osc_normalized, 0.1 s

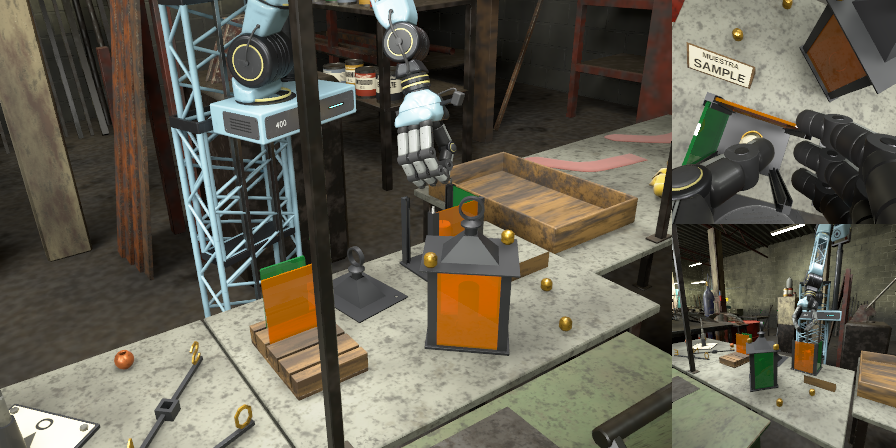R 626 -34 1016, 38 -14 -91, -3 -99 14, 17, tips 0 -21 175, 30 19 178, 0 19 178, -30 19 178. Base. Camera 1317 -1059 1486, -63 65 -42, 74 67 -6

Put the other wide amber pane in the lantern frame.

[-0.006, -0.062, 0.008, -0.010, 0.006, 0.049, 0.78, 0.000, 0.000, 0.000, 0.000, 0.000, 0.000, 0.000, 0.000, 0.000, 0.000, 0.000, 0.000, 0.000, 0.000, 0.000]
